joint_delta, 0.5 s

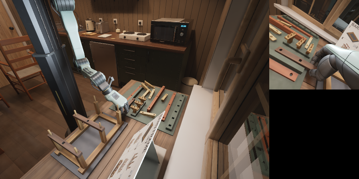R joints 55 3 99 19 -69 -23, 437 -355 -1, 4 8 -100, 85 -52 0, 16, tips 19 37 148, 31 71 150, 9 72 149, -14 48 74. Torso joints 715. Base. Camera 533 -960 594, -1 82 -57, 100 1 -2

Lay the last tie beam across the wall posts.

R500503521498477508485t504533487i496481493m498484493r500502494 B500500500
